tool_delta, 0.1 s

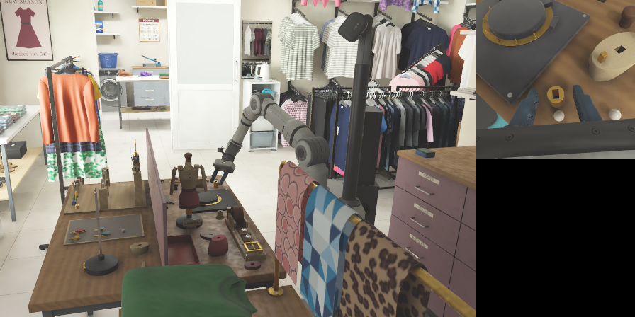R -99 752 2066, -39 71 -59, -83 0 56, 48. Base. Camera 786, 1 29 96, 100 -2 0

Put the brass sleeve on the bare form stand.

R496500507500500500500
